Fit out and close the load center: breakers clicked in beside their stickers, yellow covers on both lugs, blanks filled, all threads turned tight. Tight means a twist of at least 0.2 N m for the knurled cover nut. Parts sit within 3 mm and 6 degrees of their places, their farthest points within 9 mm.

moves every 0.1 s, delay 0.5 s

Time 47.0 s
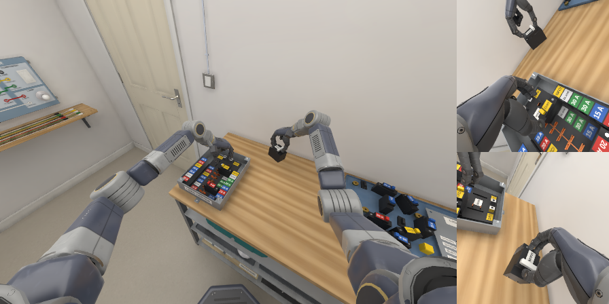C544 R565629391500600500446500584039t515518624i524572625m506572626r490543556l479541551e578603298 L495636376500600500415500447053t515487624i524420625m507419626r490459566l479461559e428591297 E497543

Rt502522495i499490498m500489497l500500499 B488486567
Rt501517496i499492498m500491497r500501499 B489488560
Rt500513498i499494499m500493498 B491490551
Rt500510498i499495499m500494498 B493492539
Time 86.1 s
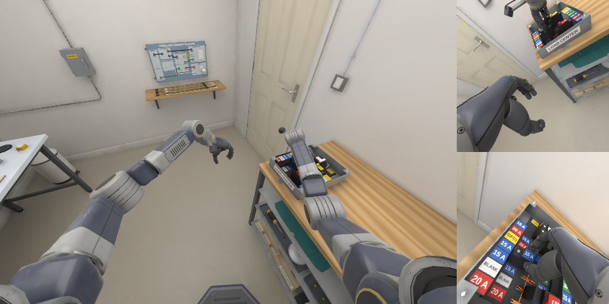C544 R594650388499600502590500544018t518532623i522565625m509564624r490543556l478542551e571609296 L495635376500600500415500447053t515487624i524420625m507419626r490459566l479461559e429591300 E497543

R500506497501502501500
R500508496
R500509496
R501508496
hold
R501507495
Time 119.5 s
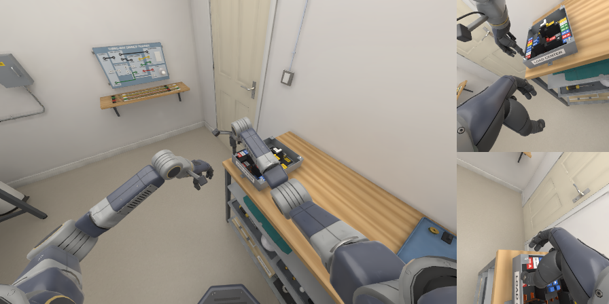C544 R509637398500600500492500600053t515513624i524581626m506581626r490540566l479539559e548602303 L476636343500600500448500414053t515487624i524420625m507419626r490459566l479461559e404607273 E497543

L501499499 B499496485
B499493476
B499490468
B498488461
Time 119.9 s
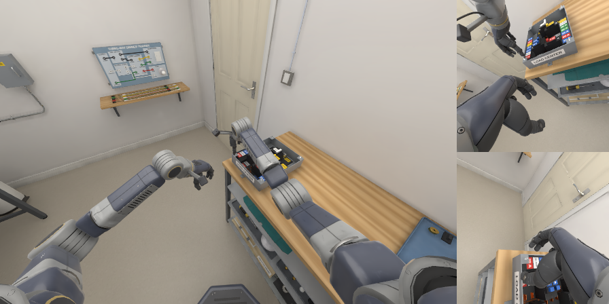C544 R509637398500600500492500600053t515513624i524581626m506581626r490540566l479539559e548602303 L476636343500600500448500414053t515487624i524420625m507419626r490459566l479461559e404607274 E497543

B497486454
B497484447
B497482441
B497481435
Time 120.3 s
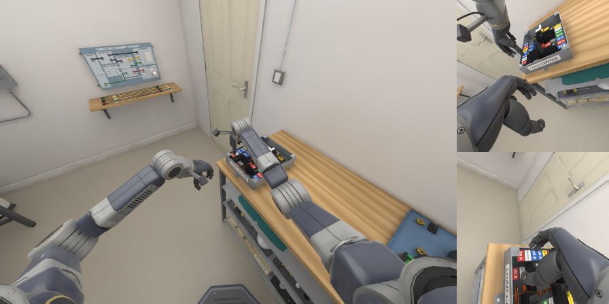C544 R509637398500600500492500600053t515513624i524581626m506581626r490540566l479539559e549602303 L477636343500600500448500414053t515487624i524420625m507419626r490459566l479461559e405607274 E497543

B496480430
B495478426
B495477423
L501499498500500500500 B496476421
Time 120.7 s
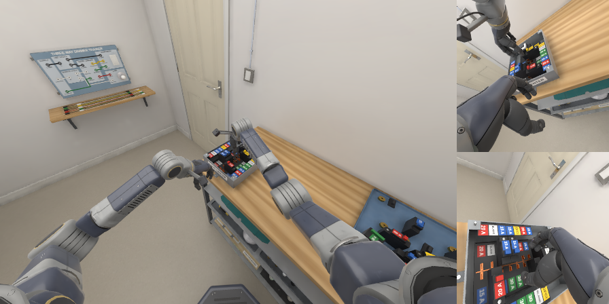C544 R509637398500600500492500600053t515513624i524581626m506581626r490540566l479539559e548602303 L477636342500600500448500414053t515487624i524420625m507419626r490459566l479461559e404607273 E497543

L501499498 B495476419
B495475418
B495476417
B495476418
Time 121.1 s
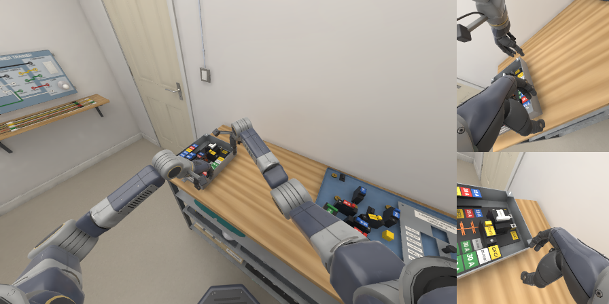C544 R509637397500600500492500600053t515513624i524581626m506581626r490540566l479539559e548602303 L477636342500600500448500414053t515487624i524420625m507419626r490459566l479461559e404607273 E497543

B495476420
B496476422
B496478425
B496479429
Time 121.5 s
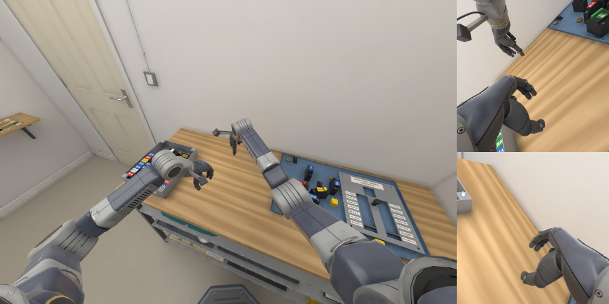C544 R509637397500600500492500600053t515513624i524581626m506581626r490540566l479539559e548602303 L476636342500600500448500414053t515487624i524420625m507419626r490459566l479461559e404607273 E497543

B496480434
B496482439
B497484445
B497485451
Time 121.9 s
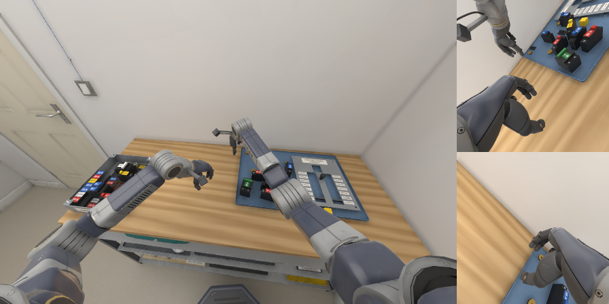C544 R509637397499600500492500600053t515513624i524581626m506581626r490540566l479539559e548602303 L476636342500600500448500414053t515487624i524420625m507419626r490459566l479461559e404607273 E497543

B498487458
B498490465
B499492473
B499494481
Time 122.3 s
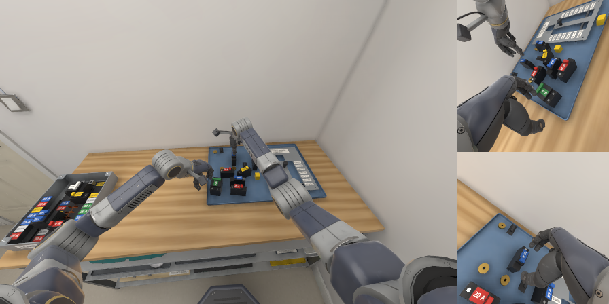C544 R509637398499600500492500600053t515513624i524581626m506581626r490540566l479539559e548603303 L476636342500600500448500414053t515487624i524420625m507419626r490459566l479461559e403607273 E497543

B500497489
hold
hold
hold
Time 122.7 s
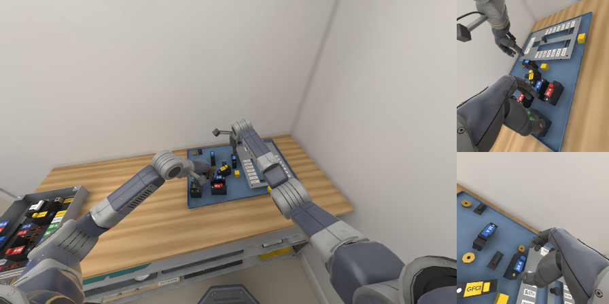C544 R509637398499600500492500600053t515513624i524581626m506581626r490540566l479539559e547602303 L476636342500600500448500414053t515487624i524420625m507419626r490459566l479461559e403607273 E497543

hold
hold
R494508499500499500500
R487519500500497500500
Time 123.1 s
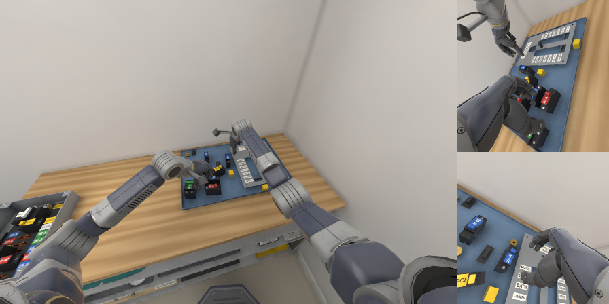C544 R509637398499600500492500600053t515513624i524581626m506581626r490540566l479539559e548602303 L476636342500600500448500414053t515487624i524420625m507419626r490459566l479461559e404607274 E497543

R484528501500497500500
R485532501500498500500
R491527499
R498518498501499500500
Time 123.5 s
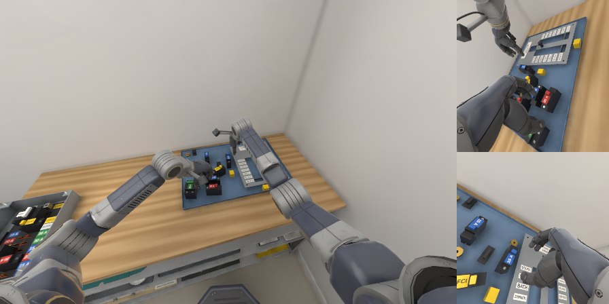C544 R508638398500600500491500600053t515513624i524581626m506581626r490540566l479539559e547602303 L476636342500600500448500414053t515487624i524420625m507419626r490459566l479461559e404607274 E497543

R501508498
hold
hold
Rm500499500
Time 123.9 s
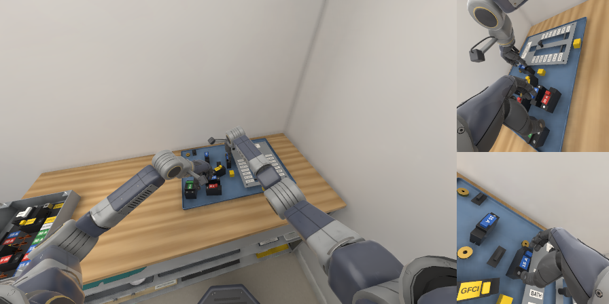C544 R502651398500600499488501599053t515513624i524581626m506581626r490540566l479539559e543602303 L476636342500600500448500414053t515487624i524420625m507419626r490459566l479461559e404607273 E497543

Rt500504500i500496500m500495500
Rt500510500i500495500
Rt500505500i500495500m500495500
Rt500504500i500494500m500495500
Rt500504500i500499500m500499500
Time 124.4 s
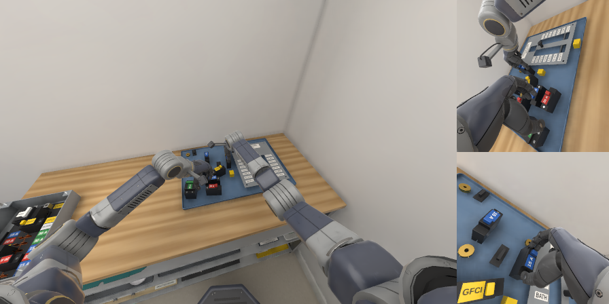C544 R502653399500600501487499599053t515513624i524581626m506581625r490540566l479539559e543603303 L476636343500600500448500414053t515487624i524420625m507419626r490459566l479461559e404607274 E497543

R501501499
Rt500505500
Rt501518496i499489498m500491497r500501499l500500499
Rt503535488i498480495m500482494r500500497l501500497
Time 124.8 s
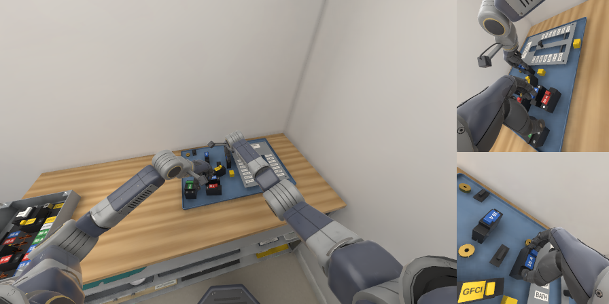C544 R502653399500600500487500599044t515518625i524576626m506577626r490540566l479539559e543603303 L476636343500600500448500414053t515487624i524420625m507419626r490459566l479461559e404607274 E497543

Rt505547478i497472491m499475490
R501499499t505546479i497473492m499476491r500500497
R501491499t505547479i497473492m499475491r500500497l501500497
R501480499t505545480i498474492m499476491 L501499500
R501463499t504539484i498477494m499479493r500500497 L504499507500503500500
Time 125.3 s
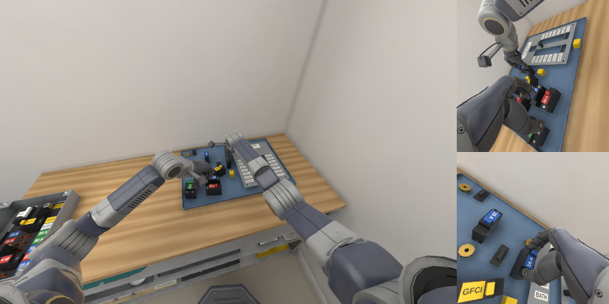C544 R502653399500600500487500599039t515521624i524574625m506575625r490540565l479539558e542602303 L476636343500600500448500414053t515487624i524420625m507419626r490459566l479461559e404607274 E497543

R502452497t503533489i498481496m499483495r500500497l500500498 L507500515500506500500
R508450490500496500500t502525493i498486497m500487496l500500498 L512500526500510500500
R516456481500492500500t501516496i499490498m500491498r500501497l500500498 L515501535500513500500
R526473470499488500500t501511498i500492499m500493499l500501498 L517501540501515500500
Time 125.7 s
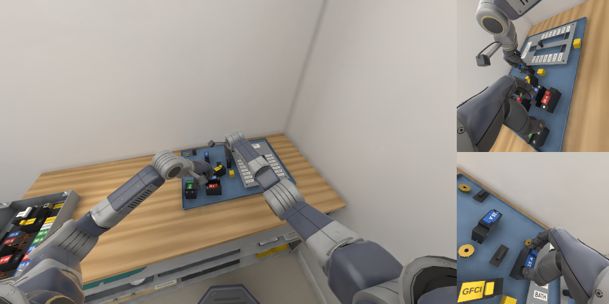C544 R502650398500600500487500599037t515521624i524574625m507574625r490540561l479539555e543602303 L476636343500600500448500414053t515487624i524420625m507419626r490459566l479461559e404607273 E497543

R534490462499484500500t501509499i500494499m500495499 L517501541501516500500
R537498457499482500500t501511498i499493499r499502499e534529477 L517501539501515500500
R537499456499481500500t502519496i499491498m499492497r499502500l500501500e532526476 L516501536501513500500
R536500457499481500500t503529492i498486497m499487496e527523476 L512500527501510500500
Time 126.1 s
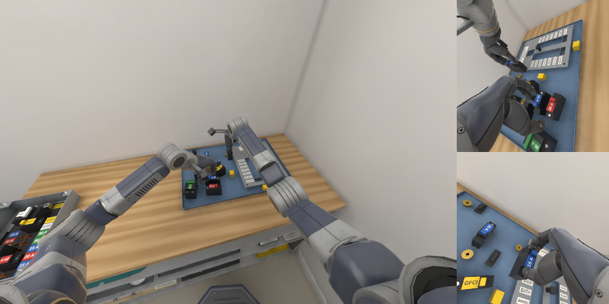C544 R505630395500600501482499598038t515520624i524574626m506574625r491540558l479539553e548602303 L481636354500600499437499422053t515487624i524420625m507419626r490459566l479461559e409603282 E497543

R534500459499483500500t504536488i498482495m499484494r500501500l500501500e522519477 L507499517500507499500
R527500467499486500500t504539486i498480495m500482494 L503499508
R518500477499490500500r500501499 L500500501501501500500
R509500487t504537487
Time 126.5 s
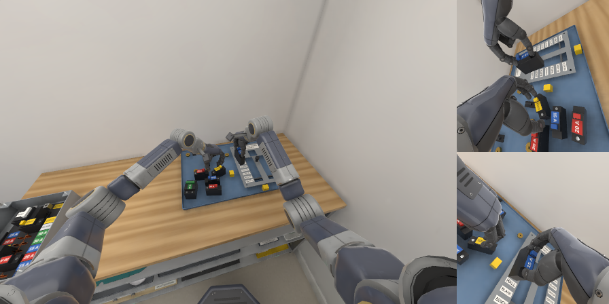C544 R520627378500600501458500591039t515519625i524573626m506574625r490542556l479540551e561615294 L487637371499600500421499438053t515487624i524420625m507419626r490459566l479461559e421595295 E497543

Rt503532490i498482496m499484495
Rt502526493i498485497m499487496
R499500500500499500500t502520495i499489497m499490497
R500499499t501515497i499491498m499493498
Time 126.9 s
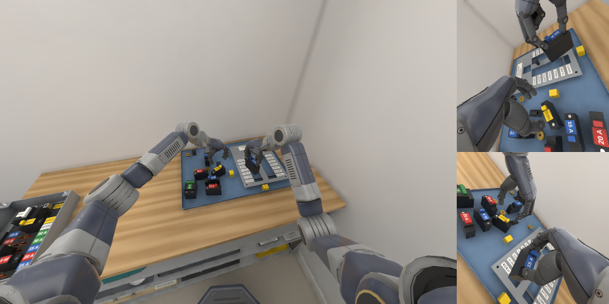C544 R532627364500600500440500580038t515521624i524573626m507573625r490543556l478541551e568621286 L489637377500600500417500444053t515487624i524420625m507419626r490459566l479461559e426593298 E497543

Rt501511498i500493499m500494499
Rt501513498 L500501498
Rt502521495i499489498m500491497 L500509499
Rt503531491i498484496m499486495 L499519499
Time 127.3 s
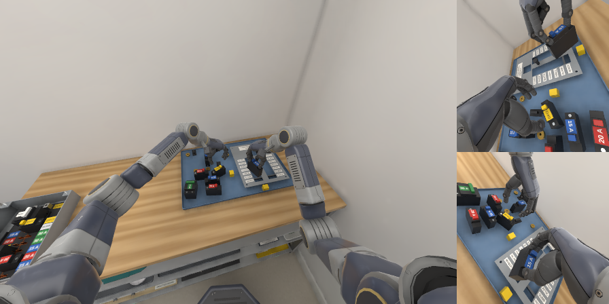C544 R532627363500600500439500579038t515520624i524573626m506573625r490543556l478541551e569621285 L489637377500600500417500444053t515487624i524420625m507419626r490459566l479461559e426593298 E497543

L499528499
Rt503532490i498484496m499485495 L500532499e507509497
Ri498483496 L500526499
Rt503531491 L499516498
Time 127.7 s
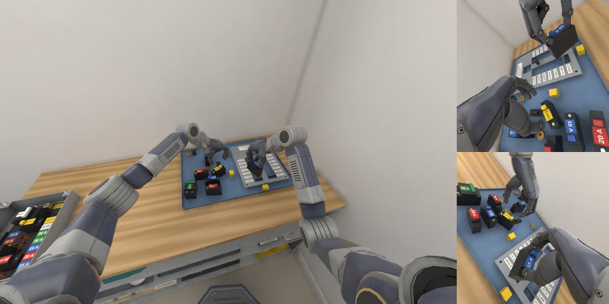C544 R533627363500600500439500579039t515519624i524573626m507574626r490543556l478541551e569621285 L489639377500600500417500444053t515487624i524420625m507419626r490459566l479461559e426594298 E497543

Rt503530491i498484496m500486495 L500507498
Rt503527493i498486497m500487496
Rt502523494i499488497m500489497
Rt502521495m499490497
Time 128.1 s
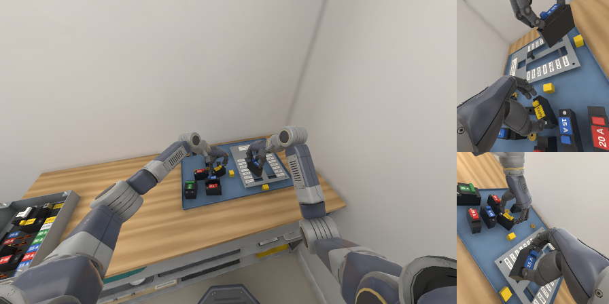C544 R533627363500600500439500579038t515520624i524573626m506573625r490543556l478541551e569621285 L489651377500600500417500444053t515487624i524420625m507419626r490459566l479461559e428598296 E497543

Rt502519496i499490498m499491498 Lt500496500i500504500m500504500
Lt500495500i500505500m500505500
Rt502523495i499488498m500490497 Li500505500
Rt502527493i499486497m500488496 Lt500495500i500505500m500505500
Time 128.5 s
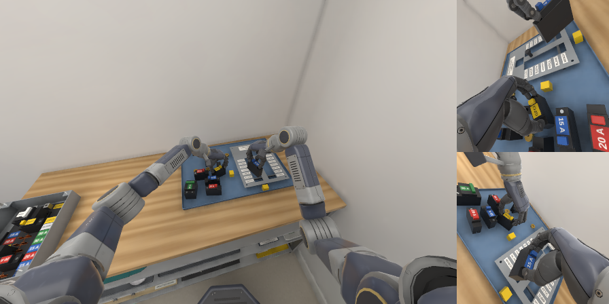C544 R533627363500600500439500579038t515520624i524573626m506573625r490543556l478541551e569622285 L489653377500600500417500444053t515487624i524420625m507420625r490459566l479461559e429599296 E497543

Rt502529492i499485497m500487496 Li500505500m500505500
Rt502527493i498486497 Lt500496500
Rt502526493m500488496 Lt500495500i500499500m499500500
Rt502524494i498487497m500489496 Lt500490498i499504499m500504498
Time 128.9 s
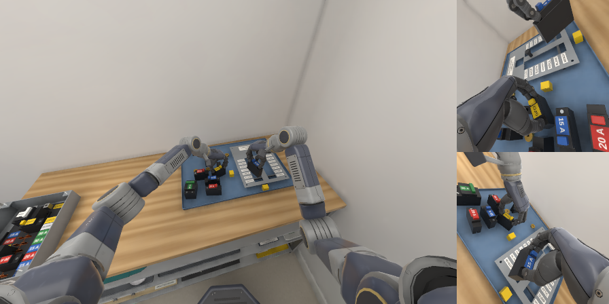C544 R533627363500600500439500579039t515519624i524573626m506573626r490543556l478541551e569621285 L489653377500600500417500444046t515485624i524424625m507424625r490459566l479461559e429599296 E497543

Lt502471493i498514497m499513496r500500497l500499498
Rt502523495i499488498m499490497 Lt504456483i498524493m499522491l501500497
Rt502524494i499488497m499489497 L500499499t505453480i498526492m499524490r500500497
Rt502525494i499487497 L499491499t505452479i497527491m499525490r500500497l501500498
Rt502524494 L500479499t505454480i497526492r500500497l500500498
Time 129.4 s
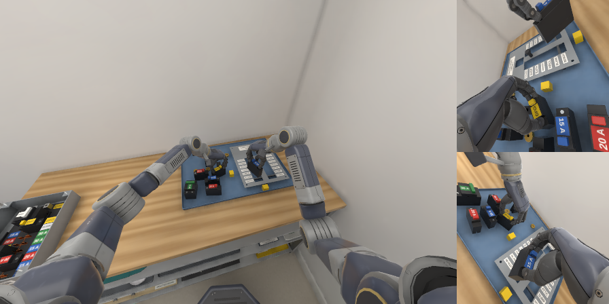C544 R533627363500600500439500579038t515519624i524573626m507573625r490543556l478541551e569621285 L489653377500600500417500444041t515482624i524426625m506426625r490459566l479461559e429599296 E497543

L500463499t504459484i497523493m500521492l500500498
L498452497500501500500t503466488i499518495m501517494r500500497l500500498
L492451493500507500500t502474493i499514497m501513496l500499498e490479506
L484457487500515500500t501482496i499510498m499509498r500499497l500499498e488481504
L475475482500524500500t501487498i499507499m499507499r500499497l500499498e488489500
